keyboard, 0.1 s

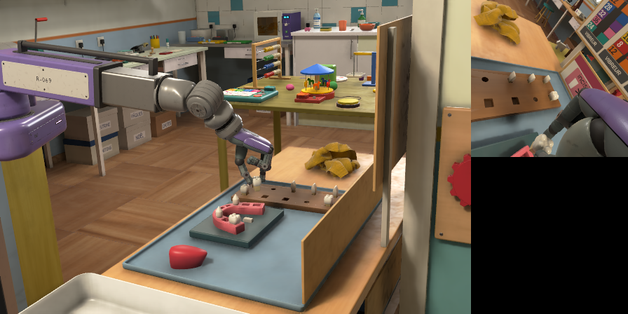R 28 429 1208, 0 100 0, 97 0 24, 0, tips 15 32 122, 16 62 122, 7 33 70, -8 28 65, -17 31 57. Base. Camera 539, -1 30 95, 100 5 0

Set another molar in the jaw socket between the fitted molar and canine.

> a10 s11 q4
